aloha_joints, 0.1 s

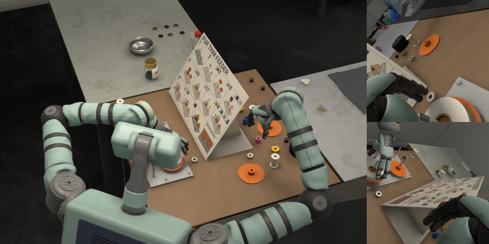R joints 110 77 -38 92 144 -110 28, 586 -217 236, 0 0 -100, 55 83 0, 54, tips 12 6 104, 18 72 106, 4 73 105. L joints 107 67 -60 120 108 -75 42, 534 57 67, 0 0 -100, -52 86 0, 81, tips 13 11 103, 18 -90 104, 4 -89 106. Torso joints 42. Base. Camera -651 -495 1428, 67 29 -68, 39 -92 0
[1.861, 1.177, -1.044, 2.097, 1.893, -1.302, 0.742, 1.00, 0.013, 0.011, 0.103, 0.018, -0.090, 0.104, 0.004, -0.089, 0.106, 1.911, 1.351, -0.656, 1.602, 2.519, -1.915, 0.492, 0.67, 0.012, 0.006, 0.104, 0.018, 0.072, 0.106, 0.004, 0.073, 0.105, 0.042, 0.000, 0.000, 0.000]

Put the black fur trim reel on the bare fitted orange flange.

[1.881, 1.178, -1.039, 2.089, 1.919, -1.316, 0.743, 1.00, 0.013, 0.011, 0.103, 0.018, -0.089, 0.104, 0.004, -0.090, 0.106, 1.911, 1.351, -0.656, 1.603, 2.519, -1.915, 0.492, 0.67, 0.013, 0.006, 0.104, 0.018, 0.072, 0.106, 0.004, 0.073, 0.105, 0.042, 0.000, 0.000, 0.000]
